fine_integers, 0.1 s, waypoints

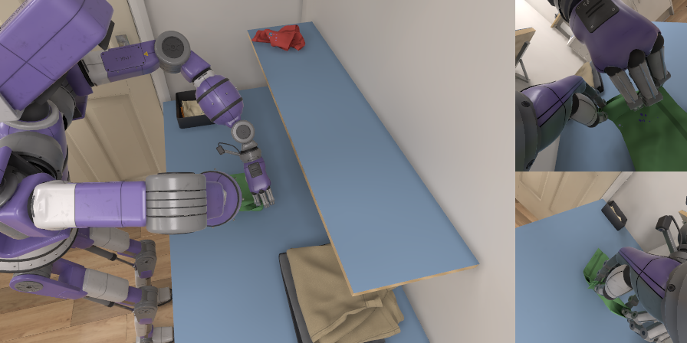R 445 -32 848, 20 -1 -98, -2 100 -2, 3, tips 17 43 123, 23 56 123, 4 65 125, -12 68 122. L 540 -30 850, 18 -8 -98, -2 100 -8, 1, tips 17 -44 123, 24 -55 124, 4 -65 125, -12 -68 122. Base. Camera 416 -625 1700, 13 64 -76, 97 -23 -3
44464,-3153,84751,-323,29353,-199,299,1668,4275,12284,2319,5633,12307,415,6514,12506,-1205,6786,12160,54002,-3031,84958,-382,29587,-1212,62,1735,-4411,12284,2418,-5495,12416,402,-6451,12547,-1249,-6759,12166,0,0,0

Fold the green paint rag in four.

44915,-1204,85751,-341,29368,-568,0,2087,6081,11493,2054,4178,11628,413,6499,12503,-1201,6781,12162,54453,-1083,85958,-368,29588,-1266,0,1906,-5283,11944,2091,-4294,11909,400,-6442,12549,-1251,-6752,12169,6,26,-1
